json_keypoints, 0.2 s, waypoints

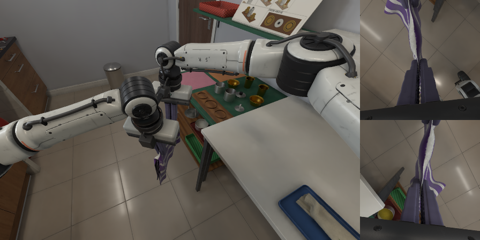R 547 -52 950, -5 2 -100, 41 91 0, 4. L 440 -3 950, 19 -10 -98, -42 -91 1, 4. Base. Head -10 45. Camera 150 -14 1374, 70 -12 -71, -17 -99 0
{"right": {"points": [553.1, -54.4, 1069.4, 542.1, -63.1, 949.6, 551.9, -41.2, 949.5]}, "left": {"points": [416.7, 8.3, 1067.1, 434.8, -14.2, 950.0, 444.8, 7.4, 949.8]}, "base": [0.0, 0.0, 0.000], "head": [-0.173, 0.785]}

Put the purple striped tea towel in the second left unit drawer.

{"right": {"points": [553.1, -55.8, 1069.2, 541.9, -65.2, 949.4, 552.8, -41.5, 949.4]}, "left": {"points": [415.8, 8.4, 1066.9, 434.3, -15.1, 949.9, 445.2, 8.3, 949.8]}, "base": [-4.2, 0.0, 0.020], "head": [-0.172, 0.786]}
